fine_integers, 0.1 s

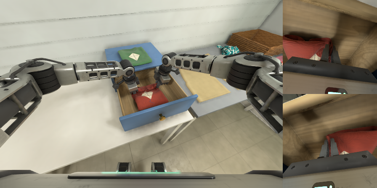R 562 -106 840, 7 17 -98, -94 -31 -12, 7. L 510 49 839, 16 -10 -98, 94 31 12, 9. Base. Head 0 52. Camera 115 0 1309, 62 0 -78, 0 -100 0
56222,-10636,83978,-24069,17262,613,744,50957,4884,83931,17400,23902,234,854,0,0,0,10,9001

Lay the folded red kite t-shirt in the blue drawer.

56719,-10480,83858,-23748,16929,70,536,51507,5086,83819,17237,23585,969,529,1,-2,-3,10,9001
